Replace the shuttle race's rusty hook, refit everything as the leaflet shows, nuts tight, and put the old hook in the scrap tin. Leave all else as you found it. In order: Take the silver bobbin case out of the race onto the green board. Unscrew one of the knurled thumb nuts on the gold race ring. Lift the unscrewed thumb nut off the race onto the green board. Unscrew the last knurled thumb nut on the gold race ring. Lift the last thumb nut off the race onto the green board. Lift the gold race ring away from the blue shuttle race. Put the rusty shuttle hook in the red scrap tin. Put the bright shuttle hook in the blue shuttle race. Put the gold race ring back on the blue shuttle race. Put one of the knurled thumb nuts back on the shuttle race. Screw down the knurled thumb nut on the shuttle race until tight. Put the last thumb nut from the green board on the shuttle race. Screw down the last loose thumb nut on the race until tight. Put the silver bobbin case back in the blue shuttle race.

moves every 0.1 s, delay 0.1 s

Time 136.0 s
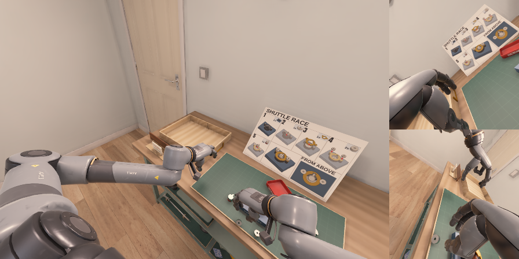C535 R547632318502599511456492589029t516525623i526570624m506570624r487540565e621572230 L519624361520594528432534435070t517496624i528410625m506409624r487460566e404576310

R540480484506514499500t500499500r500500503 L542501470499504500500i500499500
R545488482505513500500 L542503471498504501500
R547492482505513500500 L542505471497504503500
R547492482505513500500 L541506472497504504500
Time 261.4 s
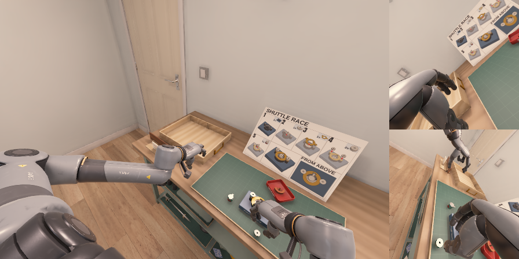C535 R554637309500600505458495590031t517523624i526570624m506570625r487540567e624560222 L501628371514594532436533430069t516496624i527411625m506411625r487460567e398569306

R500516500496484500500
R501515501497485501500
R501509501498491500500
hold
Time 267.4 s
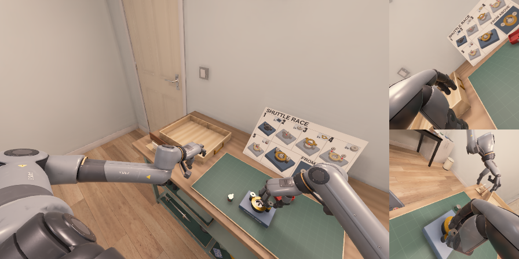C535 R571637327500600500406500533013t517532623i525561624m506561625r486543557e601604234 L501628371514594532436533430069t516496624i527411625m506411625r487460567e398569306

R500504500
R500505499
R500504499
R500504500
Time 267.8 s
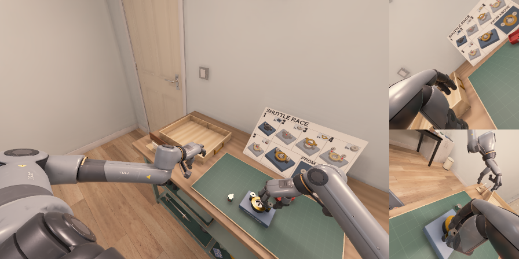C535 R571638326500600500406500533013t517532623i525561624m506561625r486543557e601605234 L501628371514594532436533430069t516496624i527411625m506411625r487460567e398569306

R500504500
R499503500
hold
Rt501507498m500496498r500500499
hold
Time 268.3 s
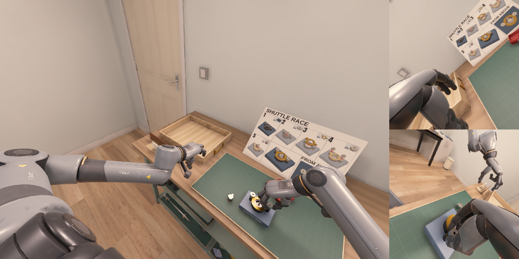C535 R571639327500600500406500533013t517532623i525560624m506561624r486543557e601605234 L501628371514594532436533430069t516496624i527411625m506411625r487460567e398569306

R500501500499502500500t501508498
R500501500499513500500t501510497i500497499m500495498
R500501500500525500500t501512497i500496499m500494498
R499500500501531500500t501512496e492516476
R499500500501532500500t501513496i500495499
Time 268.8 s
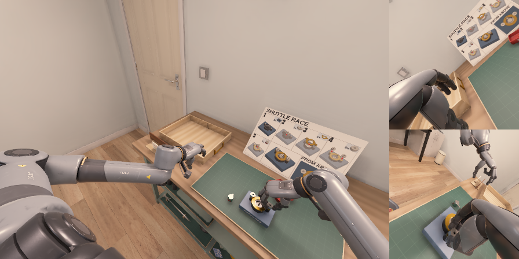C535 R571640327500600500420500560012t517532623i525560624m506561624r486543556e599609228 L501628371514594532436533430069t516496624i527411625m506411625r487460567e398569306

R499501500500532500500t501512497i500496499
R499501500500532500500t502511497
R499501500500532500500t502510497
R499501500500532499500t502508497i500497499m500495498
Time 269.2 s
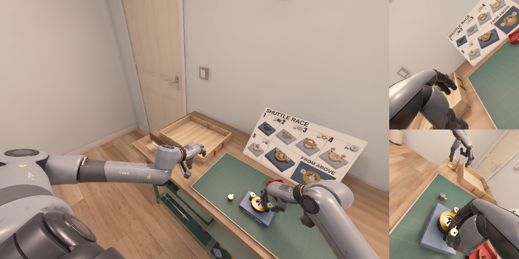C535 R571640327500600500451500587012t517532623i525560624m506561624r486543556e594615220 L501628371514594532436533430069t516496624i527411625m506411625r487460567e398569306

R499500500500532499500t501507498i500498499m500496498
R499500500500532499500
R499500500500532500500t501510498i500496499m500494498
R500500500500532500500t502514496i500494498m500492497
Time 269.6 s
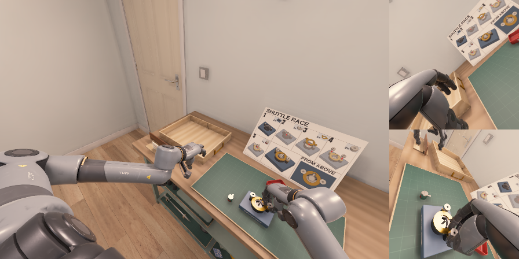C535 R571640327500600499502501600012t517532623i525561624m506561624r486543556e586621218 L501628371514594532436533430069t516496624i527411625m506411625r487460567e398569306

R500500501500533499500t502515495
R500500501500533499500t502513496
R500500501500532499500t501511497i500496499m500493497
R500500501500532499500t501510497
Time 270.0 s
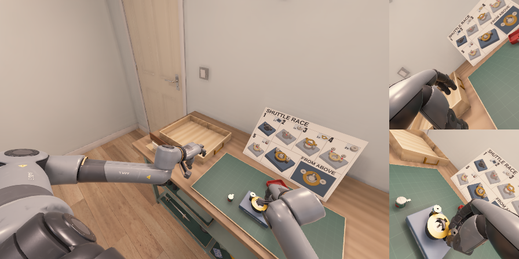C535 R571640327499600500543501590011t517533623i525560624m506561624r486543556e575625222 L501628371514594532436533430069t516496624i527411625m506411625r487460567e398569306

R501500500500532499500e490500518
R501500500500530499500t501507498i500497499m500495498e500495519
R501500500500520499500t500502500i500499500m500498500
R501500500500509500500t500499500i500501500m500501500
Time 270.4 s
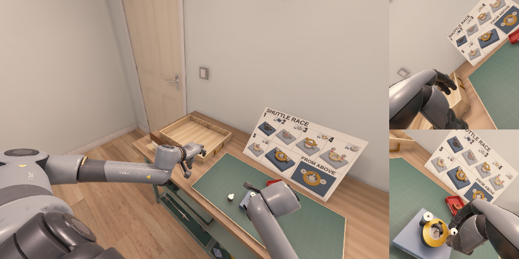C535 R571640327500600500578500563012t517532623i525561624m506561624r486543556e572624228 L501628371514594532436533430069t516496624i527411625m506411625r487460567e398569306

R501499499500499500500t500499500
R500498499500491500500t500499500i500502500m500502500
R500498499500480500500t500498500i500503500m500503500e517498489
R500499499500471500500t500494500i501506500m500506500r500499502
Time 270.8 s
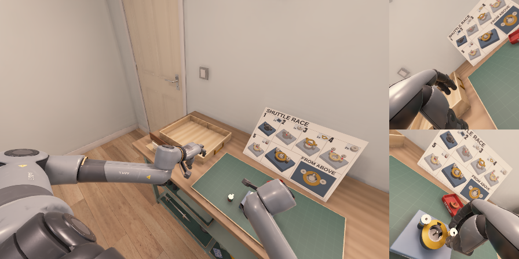C535 R571639327500600500570500571017t517530624i525563624m506564625r486543556e575624226 L501628371514594532436533430069t516496624i527411625m506411625r487460567e398569306

R500500499499467500500t500494500i501506500m500506500r500499505
R500500499500466501500t500495500i500505500r500497506
R500500500500465501500r500498506
R500500499500465501500m500501500r500499505
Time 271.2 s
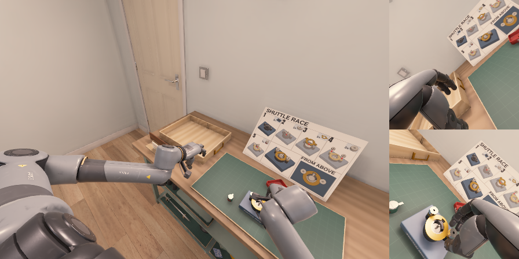C535 R571639327500600499534500594028t517524624i526569624m506569625r487540562e586621220 L501628371514594532436533430069t516496624i527411625m506411625r487460567e398569306

R500499500500466501500r500500504
R500499499500466501500
R501499500500466501500
R501499500500465501500
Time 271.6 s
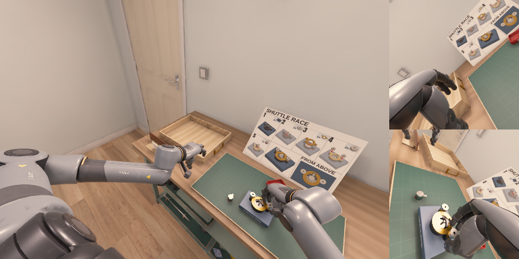C535 R571639327501600499483501599030t517524624i526570624m506570625r487540566e596614219 L501628371514594532436533430069t516496624i527411625m506411625r487460567e398569306

R501500500500466501500
R501500500500466501500
R501500500500466501500
R501499500500466501500
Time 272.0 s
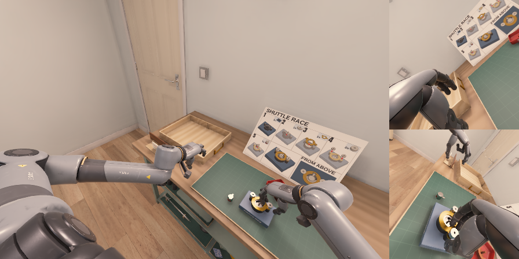C535 R571639327501600500432501573030t517524624i526570624m506570625r487540566e603607224 L501628371514594532436533430069t516496624i527411625m506411625r487460567e398569306

R501499500500466501500
R501499501500465501500
R501500501499466501500
R501500501499466501500
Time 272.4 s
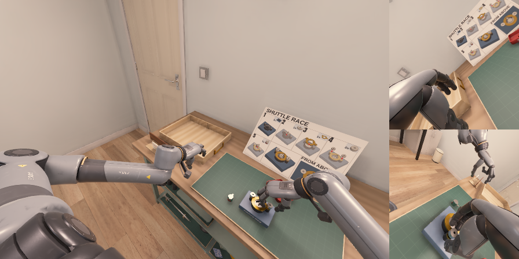C535 R571639327500600500405500530030t517524624i526570624m506570625r487540566e605600235 L501628371514594532436533430069t516496624i527411625m506411625r487460567e398569306

R500499501500466500500
R500499500500466500500
R500499500500466500500
R500500501500466500500
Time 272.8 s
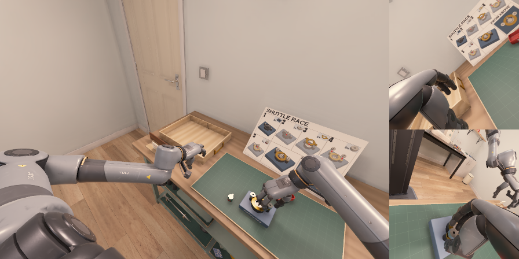C535 R571639327500600500401500486030t517524624i526570624m506570625r487540566e602594247 L501628371514594532436533430069t516496624i527411625m506411625r487460567e398569306

R500500501500466500500e489481530
R500500500499466500500e493473529
R501499500500466500500e495468527
R501499500500468500500t500503500i500498500m500497500e494469524
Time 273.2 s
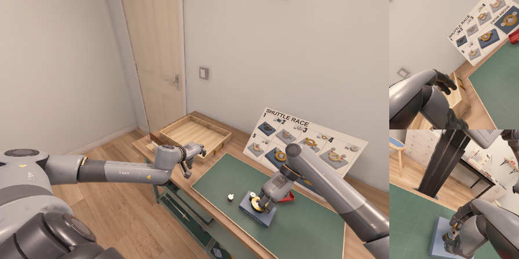C535 R571639327499600500425499434030t517524624i526570624m506570625r487540566e598584259 L501628371514594532436533430069t516496624i527411625m506411625r487460567e398569306

R501499501500479500500t500508500i499492500m500492500e495478516
R501500500500492499500t500504499i500499500m500498499
Rt501517495i499492498m500492497r500500498
R500500500500500500500t500502500i500497500m500496500r500500501
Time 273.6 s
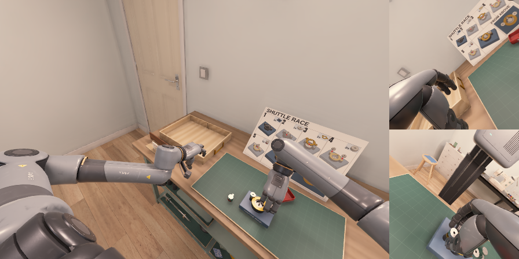C535 R571639327500600500439500420019t517530623i525566624m506565624r487540566e597578263 L501628371514594532436533430069t516496624i527411625m506411625r487460567e398569306

Rt499497501m500497501r500500501
Ri500502501m500501501
R500500500500502500500t501515495i500494498m500494497r500500498
R501500500500515500500t504530488i499487495m500487493r500500497e509500492
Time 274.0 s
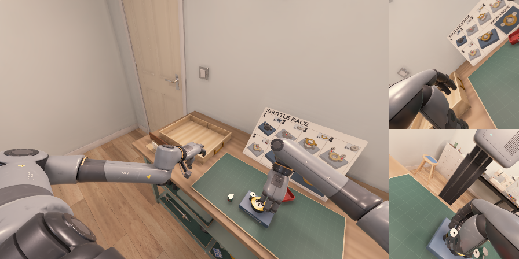C535 R571639327500600499439500421015t517532623i525562624m506563624r487540567e597578263 L501628371514594532436533430069t516496624i527411625m506411625r487460567e398569306

R501500499500528500500t505537482i499482493m500482491
R500500499500534500500i499482492r500500497
R500500498500535500500t505536481i498479491m500480490r500500497
R499500498501535500500r500500497
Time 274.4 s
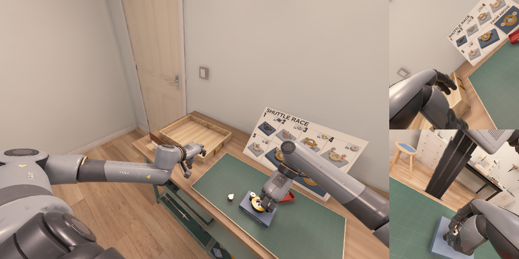C535 R571639327500600499410500457010t516535622i525561624m506562623r487540562e604580255 L501628371514594532436533430069t516496624i527411625m506411625r487460567e398569306

R499500499501535500500t506534482i498481492m500481491r500500497e520505470
R500500499500535500500t507532484i499483493m500483492r500500497
R500500499500535500500t506530486i499485494m500485493
R500500500500535500500t506527488i499486495r500501498
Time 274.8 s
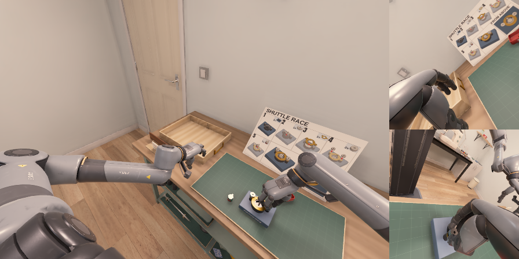C535 R571639327500600499400501508010t516535622i525561624m506561624r487540559e612583242 L501628371514594532436533430069t516496624i527411625m506411625r487460567e398569306

R500500500500535500500t505526489m500486494
R500500499501535500500t504524490i499487496m500487495r500501499e512498471
R500500499501535500500t503523490i499487495m500488495r500501499
R500501499500535500500t503522491m500489495r500501499
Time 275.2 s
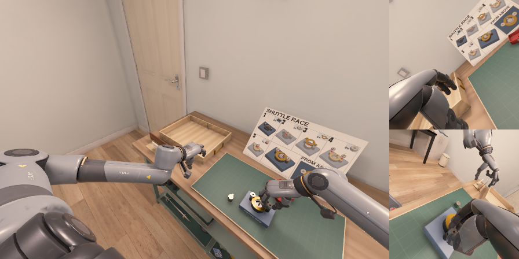C535 R571639327500600500414500551010t517535622i525561624m506561624r487541558e617582230 L501628371514594532436533430069t516496624i527411625m506411625r487460567e398569306

R500501499500534500500t502521492i499488495r500501499
R500500499500534500500t502520492i499488496r500501499
R500500499500535500500t502521492
R500501500500535500500t503522492i499487496
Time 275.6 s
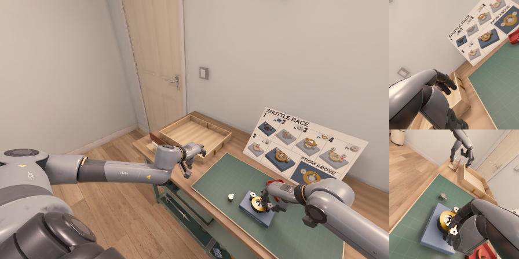C535 R571639326500600500450500587011t517535622i525561624m506561624r486543556e618586222 L501628371514594532436533430069t516496624i527411625m506411625r487460567e398569306

R500501500500535499500
R500501499499535499500
R500501500499535499500
R500501500499535499500t502520492i499488495 L500500500
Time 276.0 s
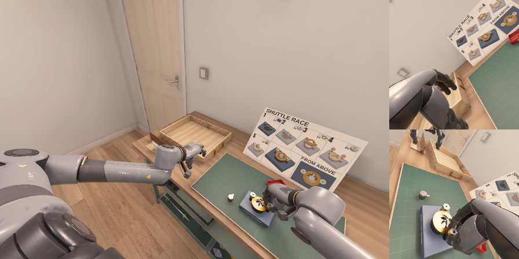C535 R571639327500600500507500600010t517535623i525561624m506561624r486543556e612596221 L501628371514594532436533430069t516496624i527411625m506411625r487460567e398569306

R501501500500535499500t502519493m500490496
R501501500500536499500t502518493i499489496
R501501500500536499500t502520492e480516520
R502501500499535499500t502521492i499488496
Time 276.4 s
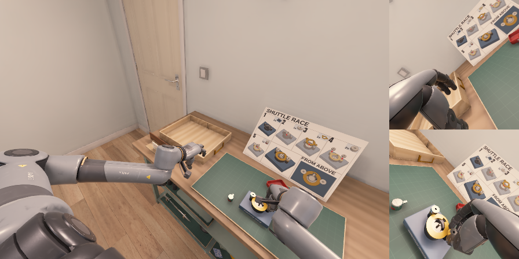C535 R571639327500600500551500586011t517534623i525562624m506561624r486543556e603605228 L501628371514594532436533430069t516496624i527411625m506411625r487460567e398569306

R502501500499532499500t501516494i499490497m500492497
R502500500500521500500t500506498i500497499m500497499
R503501500500509500500t500499500i500501500m500501500
R503501499500499500500t500499500i500502500m500502500 L502499499
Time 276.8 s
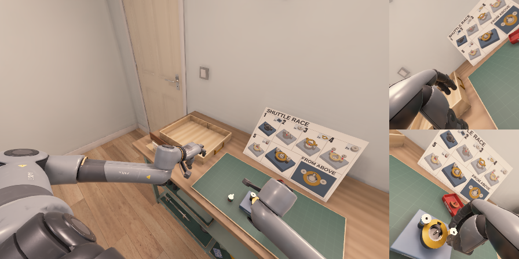C535 R571639327500600500580500560013t517532623i525562624m506561624r486543556e597609233 L501628371514594532436533430069t516496624i527411625m506411625r487460567e398569306

R502500499499491500500t500499500i500502500m500503500
R500501499499479500500t500499500i500502500m500503500 L500500500
R499500500500470500500t500495500i501506500m500506500r500499502e522486482
R499500499500465501500t499493500i501507500m500506500r500499505
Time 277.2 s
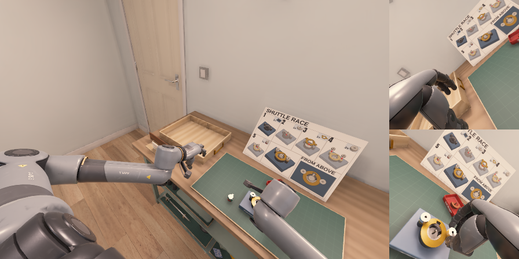C535 R571639327501600499562500578019t518529623i525566624m506565624r486542557e602606229 L501628371514594532436533430069t516496624i527411625m506411625r487460567e398569306

R499499499500464501500r500497506
R499499499501464501500i500501500r500498506
R499499500501465502500r500499505
R499499500500465502500i500499500r500500504
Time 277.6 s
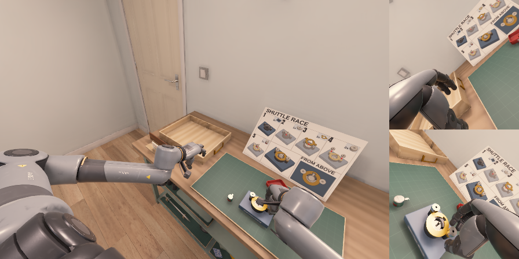C535 R571640327501600500522500598030t517524623i526570624m506569624r487540563e610598222 L501628371514594532436533430069t516496624i527411625m506411625r487460567e398569306

R499499500500465501500
R500499499501464501500
R501498500501464502500
R501498500501465502500
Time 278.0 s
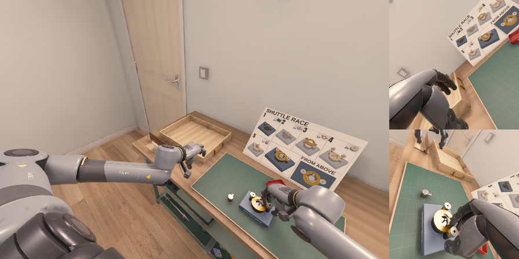C535 R571640326501600499471501596030t517523623i526570624m506569624r487540566e617588221 L501628371514594532436533430069t516496624i527411625m506411625r487460567e398569306

R500499500501465501500
R500499501500465501500
R500498501500465501500
R499498501501465501500
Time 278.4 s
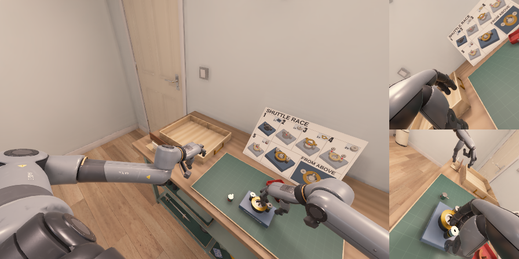C535 R571640326501600499427501569030t517523623i526570624m506569624r487540566e618581228 L501628371514594532436533430069t516496624i527411625m506411625r487460567e398569306

R500498501501466501500
R499498502500465501500
R499498502500465501500
R499499501500466501500 L500500500
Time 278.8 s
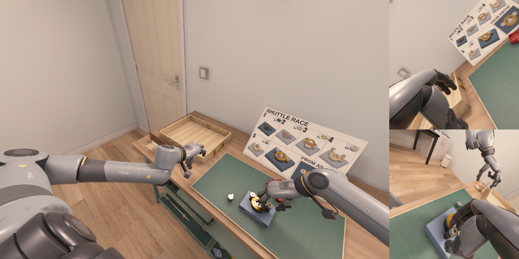C535 R571640327500600500402500517030t517523623i526570624m506569624r487540566e614581239 L501628371514594532436533430069t516496624i527411625m506411625r487460567e398569306

R500499501500466500500
R500499501500466500500
R499499501500466500500e483491531
R499500501500465500500
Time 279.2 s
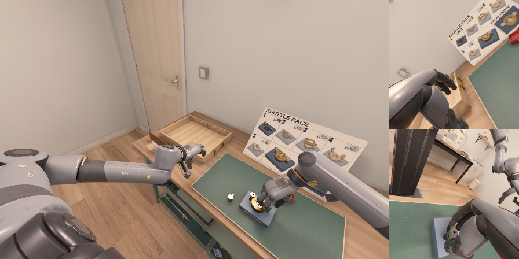C535 R571639327500600500406500467030t517523623i526570624m506569624r487540566e607579252 L501628371514594532436533430069t516496624i527411625m506411625r487460567e398569306

R500499501500465500500
R500500500500466500500
R500500500500468499500t500502500i500499500m500498500
R500500501500479499500t500508500i499493500m500493500
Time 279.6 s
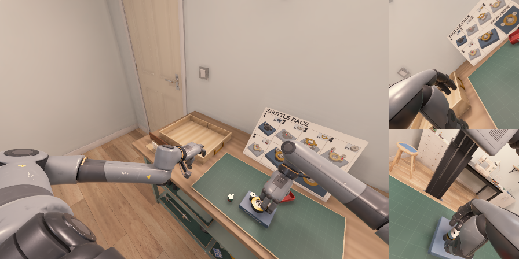C535 R571639327499600500429499429030t517523623i526570624m506569624r487540566e599577262 L501628371514594532436533430069t516496624i527411625m506411625r487460567e398569306

R500500501500491499500t500503500i500498500m500499500
Rt502516496i499493498m500493498r500501499
Rt500502500i500498500m500497500r500500501
Rt500501501i500498501m500497501r500500501
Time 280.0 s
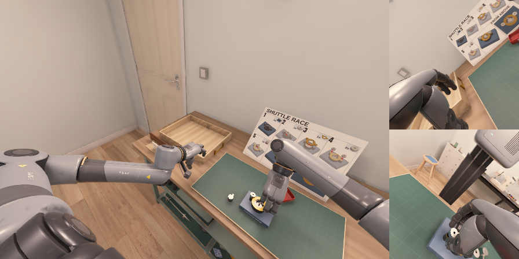C535 R571639327500600500440500420015t517533622i525564623m506564623r487540566e597577264 L501628371514594532436533430069t516496624i527411625m506411625r487460567e398569306

Rt499494501i500499501m500503501
R500500500500503500500i500496500
R500500499500515500500t501512497i500495498m500494498r500500499
R500500499500528500500t503528491i499488496m500485495r500500497
